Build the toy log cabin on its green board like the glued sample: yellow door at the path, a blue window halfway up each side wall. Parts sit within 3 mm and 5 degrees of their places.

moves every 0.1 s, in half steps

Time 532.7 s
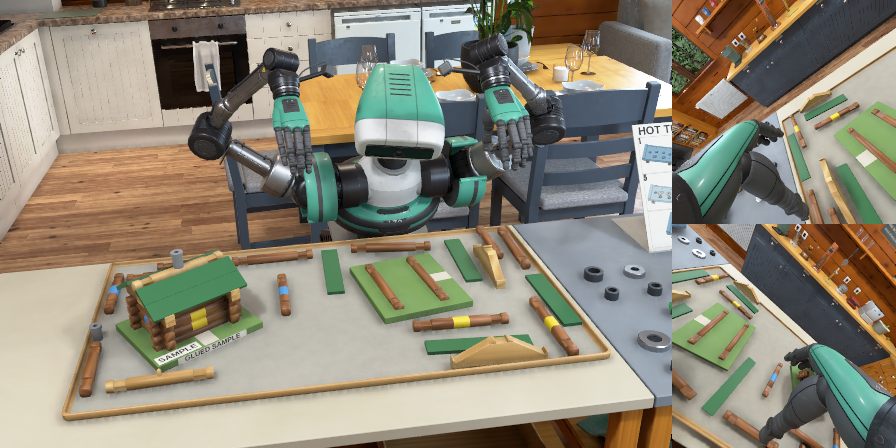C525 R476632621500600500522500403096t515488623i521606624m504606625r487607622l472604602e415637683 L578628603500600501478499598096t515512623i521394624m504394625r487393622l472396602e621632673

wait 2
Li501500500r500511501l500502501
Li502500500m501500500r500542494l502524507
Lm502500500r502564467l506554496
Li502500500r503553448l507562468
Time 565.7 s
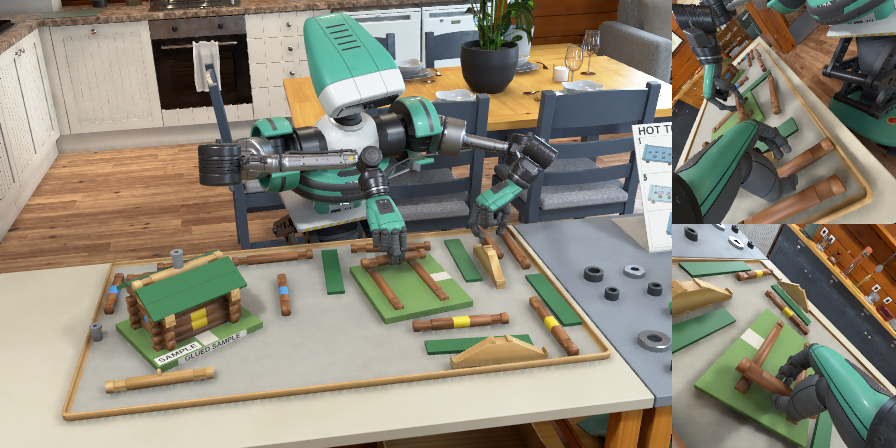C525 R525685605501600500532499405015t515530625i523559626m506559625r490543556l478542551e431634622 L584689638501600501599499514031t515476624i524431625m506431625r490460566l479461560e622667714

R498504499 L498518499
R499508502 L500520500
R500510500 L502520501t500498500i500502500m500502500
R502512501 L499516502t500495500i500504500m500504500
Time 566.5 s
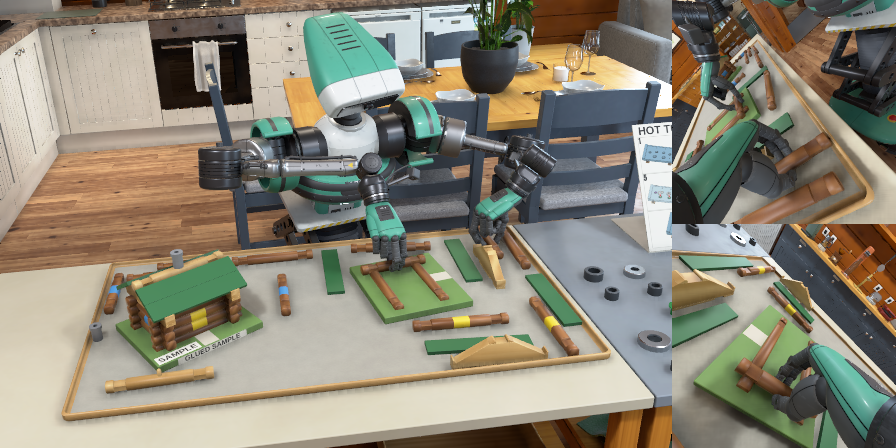C525 R525689606501600500532499405015t514529625i523559626m506559625r490543556l478542551e430635622 L583694638501600501599499514019t515470624i524437625m506437625r490460566l479461560e621669715

Lt500496500i500505500m500504500
Lt500499500i500501500m501500500
Lt500493498i499503499m500502499r500500499l500500499
Rt502516495i499492497m500493497 L500498500t501486495i499506497m500505497r500500497l500500497
R500502500t500505499i500497499m500498499 L500482500t501482494i498509497m499508497
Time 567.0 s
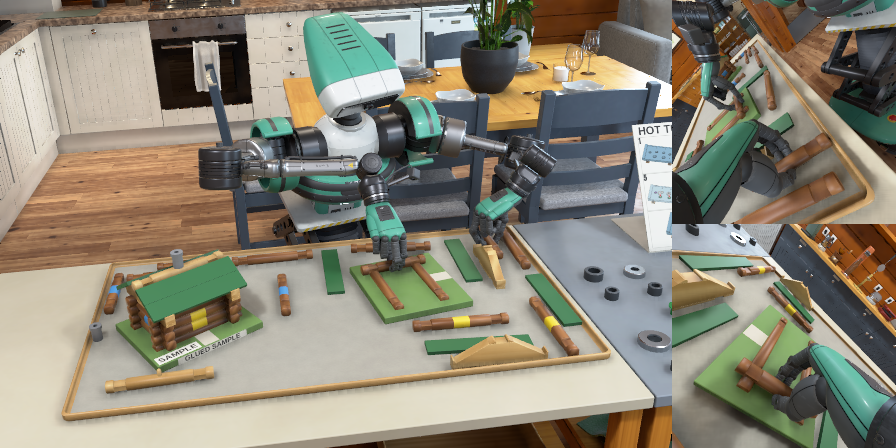C525 R525689606501600500532500405015t514529625i523559626m506559625r490543556l478542551e430635622 L583694638501600501599499514016t515468624i524438625m506438625r490460564l479461558e621669715

Rt500499500i500501500m500501500 L498462499r500500497
Rt500499500i500501500m500501500 L492442491500492500500m500508497r500500497l501499497
Rt500498500i500502500m500502500 L482430478500484500500t502484495i499509497
Rt500498500i500502500m500502500 L474426465500474500500r500500497
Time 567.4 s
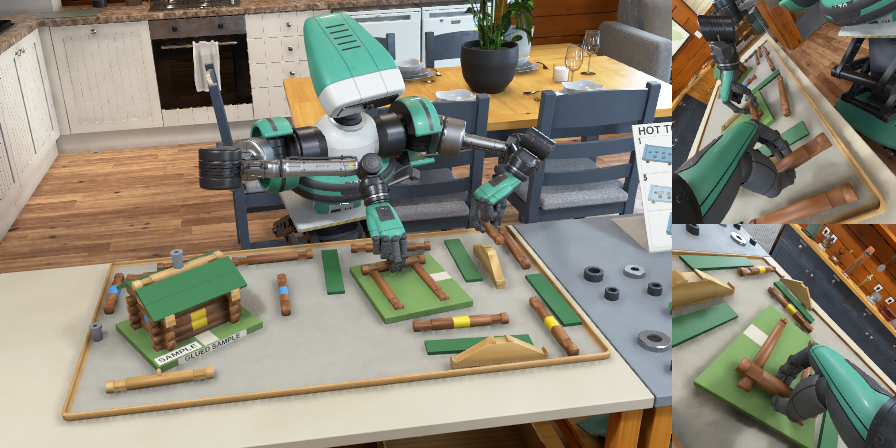C525 R525689606501600500532500405018t514528625i523561626m506561626r490543556l478542551e431635622 L582683635501600501598499519015t515468624i523438625m506438625r490460561l479460555e621666711

Rt500495500i500507500m500507500r500499501l500499501 L466430455500466500500r500499497l500500498e492472461
R500498500t501491500i500510500m500509500r500499504l500498504e499492502 L462448450500462500500
R499492502t501490500m500508500l500499503 L462468450499462502500r500499497l500500498
R499478502r500499507l501499505 L462482450497462501500
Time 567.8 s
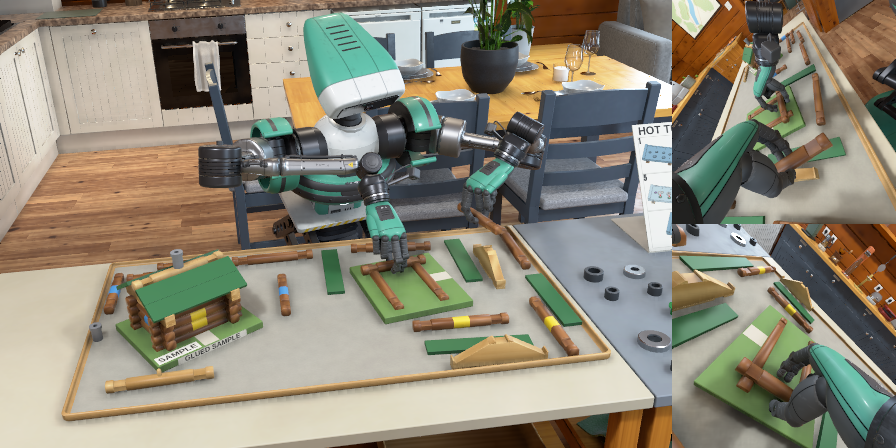C525 R525689606501600500532500405036t515519625i523571626m506570626r490542560l478540554e431634622 L574672624500600501588499547015t515468624i524439625m507438625r490459558l479460553e619661703

R494464499t500501500i500501500r500499505l501499504 L462488450497460501500
R475450495500498500500r500499505l501499504 L462492450497460501500r500499499l500499499
R454446492500494500500i500499500m500499500l500500503 L462496450500462500500
R426456488500490500500t500503500r500500502l500500502 L462496450500462500500
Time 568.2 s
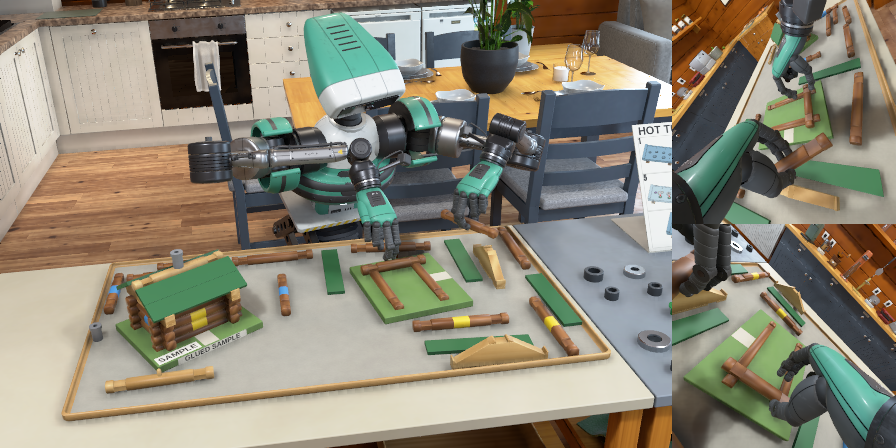C525 R519679604501600500535499406034t515521625i523571626m506571626r490540565l479539559e425633624 L566671614500600502572499569015t515468624i524439625m507438625r490458556l478459551e616660697

R408466484500488500500e402512543 L460498449498462499500r499499499l500499499
R398476485502486501500 L460504449497462501500
R398480485502486501500 L462508450497462501500
R396488484501486503500 L463512451498460499500
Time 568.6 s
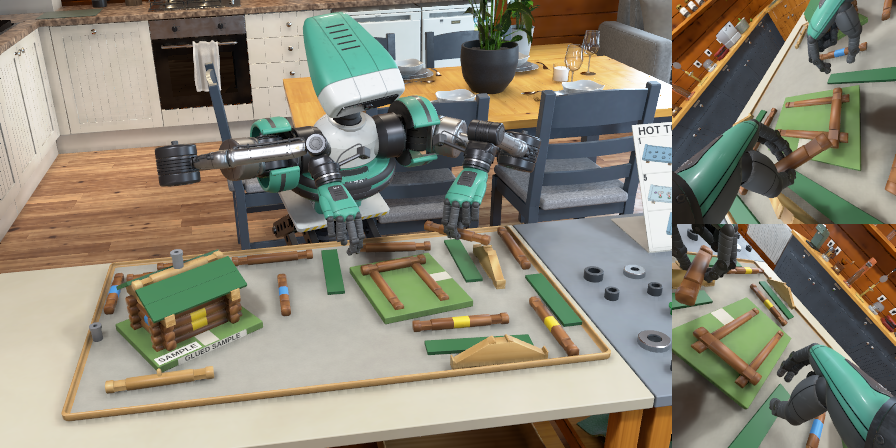C525 R498674601501600500544499410032t515523625i523570626m506570625r490540566l478539560e404638634 L558671603499600501550499586015t515468624i524439625m507438625r489457556l478458551e611658689

R397492483499486502500 L462514450498460499500
R396496484499486502500 L462516450498462499500
R398498485502486501500 L462516450498462499500e468488463
R407502486502488501500 L462516450498462499500
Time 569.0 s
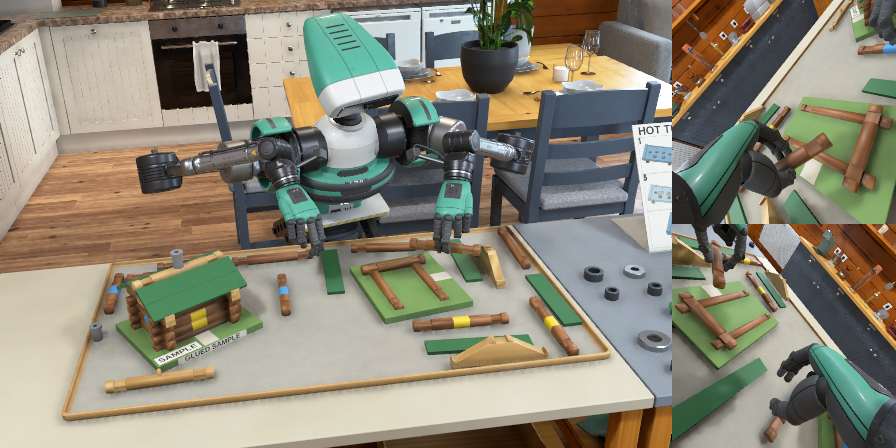C525 R479673598500600499551499414032t515523625i523570626m506570625r490540566l478539560e389647649 L551674594500600501528499596015t515468624i524439625m507438625r489457556l478458551e605655681

R423506486499490502500 L463518451497462501500
R448514491499494502500 L464520450497462501500
R470520497 L464522450500460500500
R487516499502498501500 L462522450500460500500
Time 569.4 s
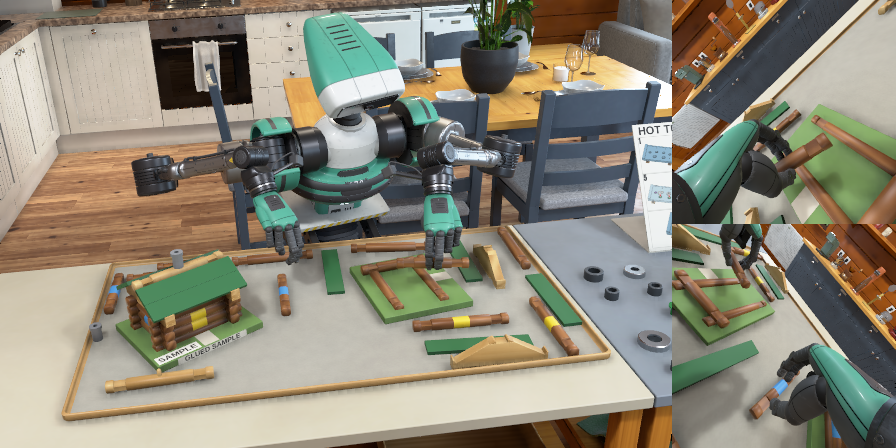C525 R467676596500600499555499417032t515523625i523570626m506570625r490540566l478539560e383652658 L543678583499600500500500600015t515468624i524439625m507438625r489457556l478458551e595654672

L461522452498462499500
L467522458498466499500
L472522464498472499500
L481524473498480499500
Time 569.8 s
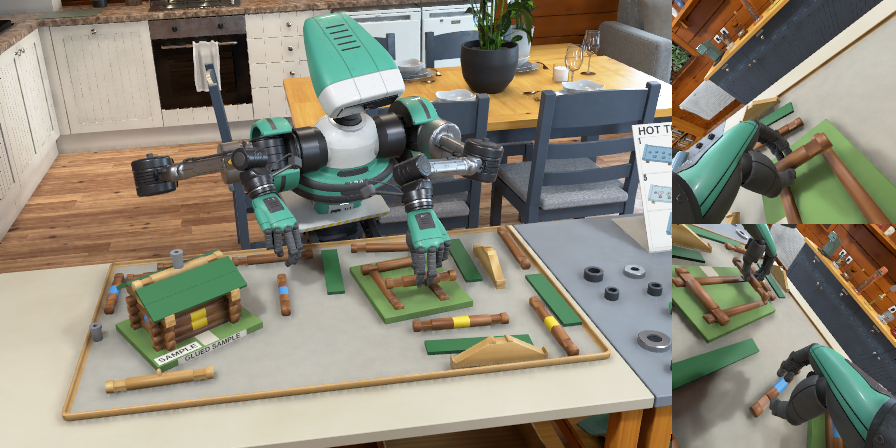C525 R466677596500600500556500417032t515523625i523570626m506570625r490540566l478539560e383653658 L535683574500600500474500597015t515468624i524439625m507438625r489457556l478458551e582653665

L487524483500486500500
L493518492
hold
L502500501498500499500t503483495m499509497r500499500
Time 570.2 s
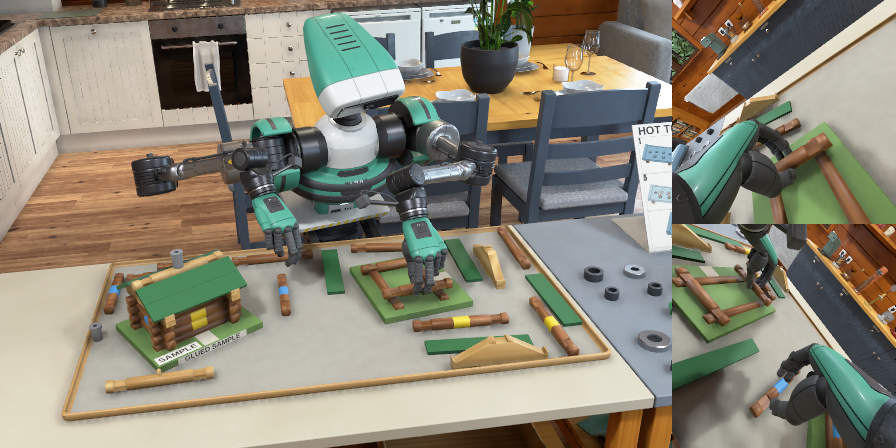C525 R466677596500600500556500417032t515523625i523570626m506570625r490540566l478539560e383653658 L534686572500600500470500595015t515468624i524439625m507438625r489457556l478458551e578654663

L501498503
hold
L500500500
L500502500503500499500e498492499
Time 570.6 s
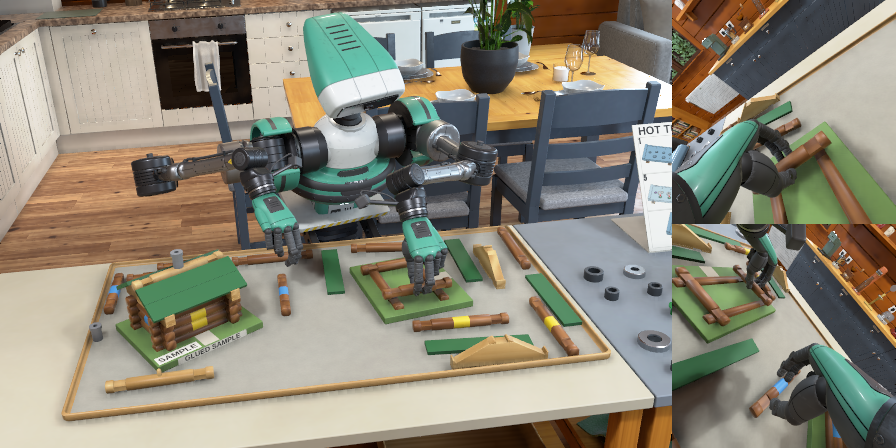C525 R466677596500600500556500417032t515523625i523570626m506570625r490540566l478539560e383653658 L534686572500600499470500595015t516469624i524439625m506439625r490457556l478458551e578654663

L500506500503502499500
L500508500
R500498500 L502510501
L500510500
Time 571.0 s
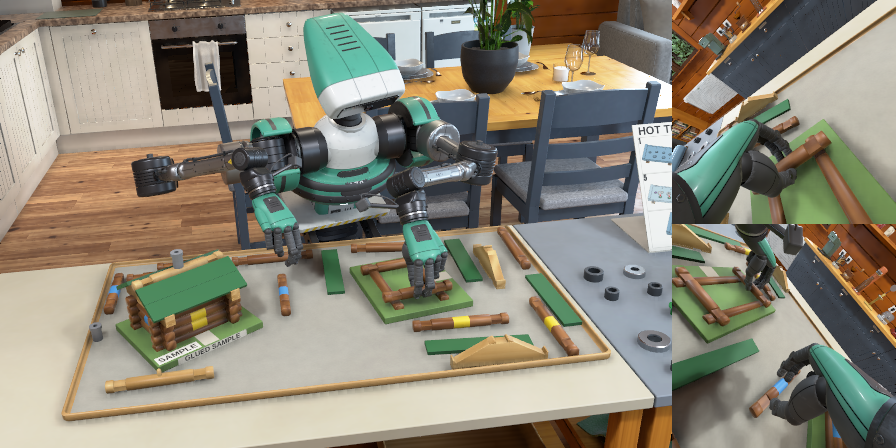C525 R466677596500600499556500417032t515523625i523570626m506570625r490540566l478539560e383653658 L534688572500600501471500596015t516469624i524439625m506439625r490457556l478458551e578654663

L500510500
L499510502
L499508502
L500504500
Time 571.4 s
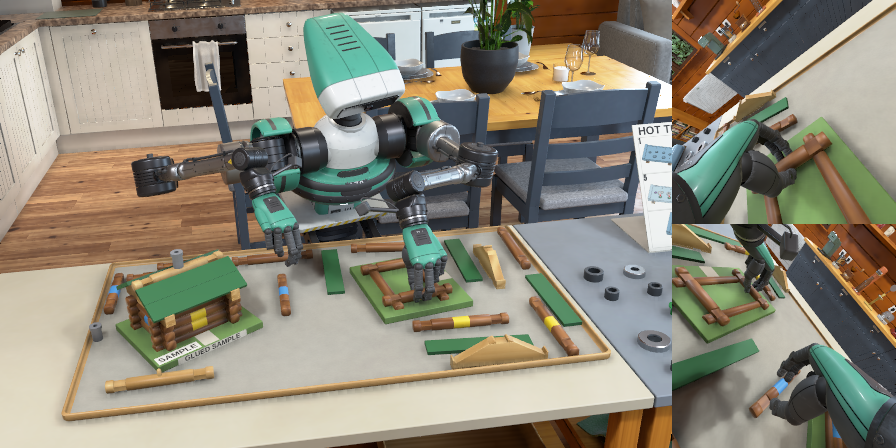C525 R466677595500600500556500417032t515523625i523570626m506570625r490540566l478539560e383653658 L534690572500600500471500596015t516469624i524439625m506439625r490457556l478458551e578655663

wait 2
L500502500t501487496i499506498m500506497
Lt500496499i500502499m500502499
L500500500t500501500i500499500m500499500
L500494500t500501500i500499500m500499500
L501478503t500502500i500498500m500498500
R500496500 L502462504501502498500t500502500i500498500m500498500
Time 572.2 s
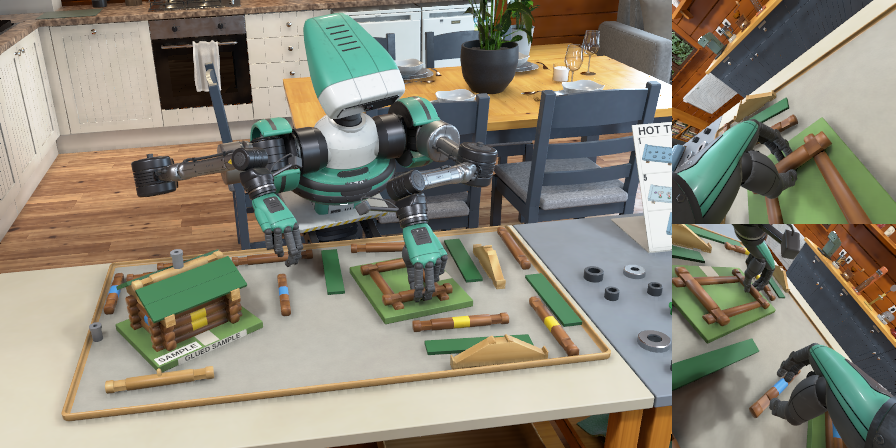C525 R466677595500600500556500417032t515523625i523570626m506570625r490540566l478539560e383653658 L534689572500600501471499596019t516471624i524437625m506437625r490457556l478458551e578654663

R500480500 L514452515500512500500t500505500i500494500m500494500r500501501l500501501
R505464499 L526454527500522500500t500502500i500497500m500497500r500501502
R530460487500504500500 L542462535500530500500t499501500m500498500r500502506l501502505
R557468473500510500500t500501500i500499500 L546472540502536501500r500501504l501501503
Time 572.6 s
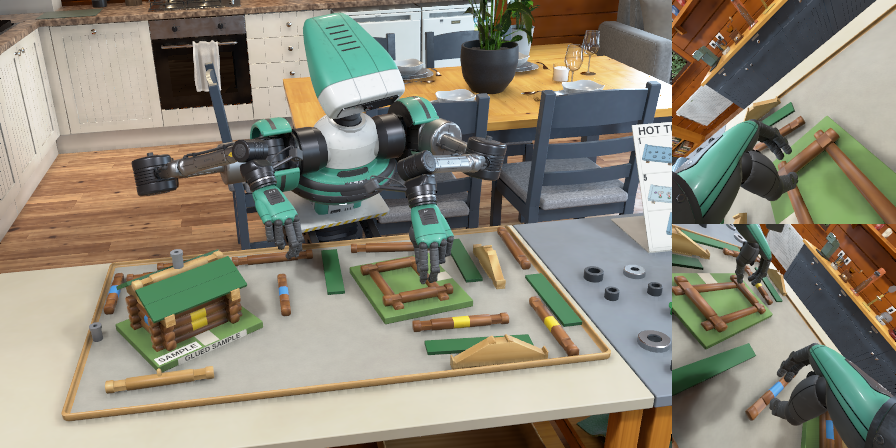C525 R468671594500600499555500417032t515523625i523570626m506570625r490540566l478539560e385650655 L539680577501600500484500599026t516474624i524433625m506433625r490458558l478459552e586652667

R581482459500514500500e554450425 L550480542502540501500r501503504l501501506e565504539
R596492453500514500500 L547482543502540501500r500502504e562504545
R600496449497516501500 L548482546502538501500l501501504
R602502450498516499500 L548484546502538501500r500500502l500500502
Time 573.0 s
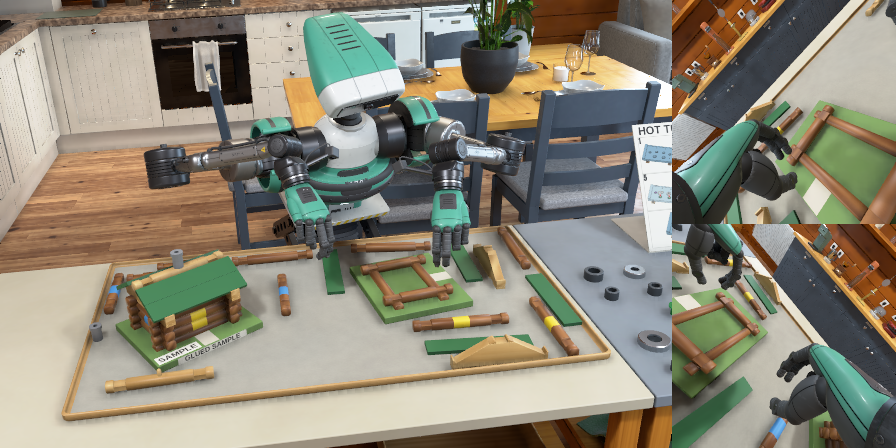C525 R487669585499600500547500411031t515524625i523570626m506570625r490540566l478539560e398640639 L549676586501600501512499599026t515474624i524433625m506433625r490461564l479461558e599654675

R600504449498516499500 L549484544502538501500m500499500r500499502
R600506449498516499500 L547486543502540501500l500500501
R600510449498516499500e598474453 L546488545502540501500
R602512450498516499500e606476459 L546488545502538501500
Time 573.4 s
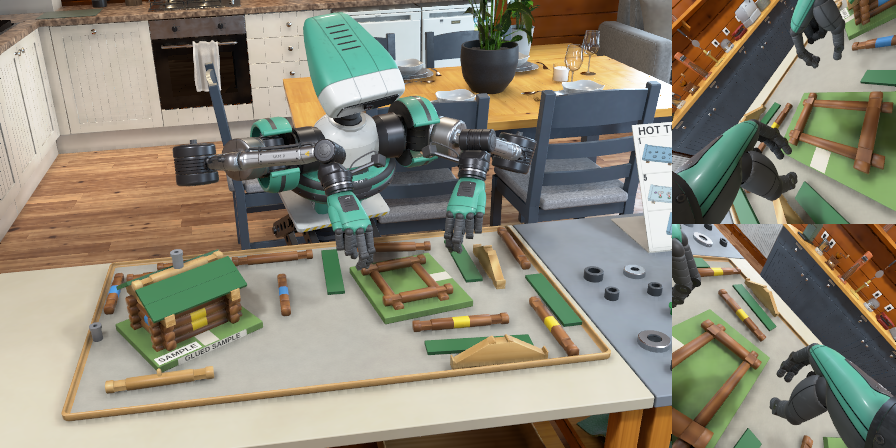C525 R508670575500600501536501407031t515524625i523570626m506570625r490540566l478539560e419634626 L559673595500600501540499592026t515474624i524433625m506432625r490460565l478461560e607656684

R600514449497516498500 L547490543502538501500
R599518451497516498500 L547490543502538501500
R598524450498516499500 L546496545502538501500
R598526450498516499500 L546498545502538501500
